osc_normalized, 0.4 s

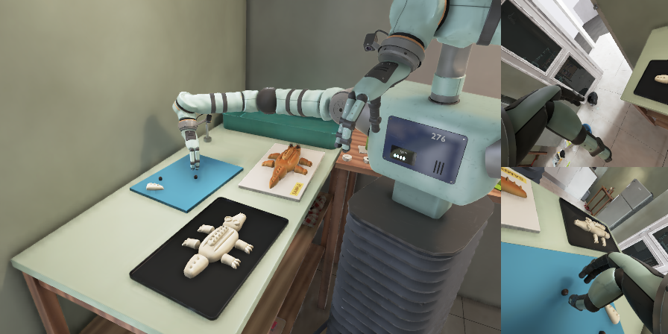R 373 -606 929, 0 0 -100, 50 87 0, 32, tips 12 17 104, 18 62 105, 3 62 105. L 467 26 1266, 0 0 -100, -100 0 0, 81, tips 13 10 103, 18 -89 104, 3 -90 105. Base. Camera 936 278 1474, -60 -65 -47, -74 67 2

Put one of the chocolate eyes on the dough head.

[0.002, -0.001, -0.209, 0.000, 0.000, 0.000, 0.55, 0.000, 0.024, 0.000, 0.000, -0.047, 0.000, 0.000, -0.040, 0.000, 0.000, 0.000, 0.000, 0.000, 0.000, 0.000, -1.00, 0.000, 0.000, 0.000, 0.000, 0.000, 0.000, 0.000, 0.000, 0.000, 0.000, 0.000, 0.000]
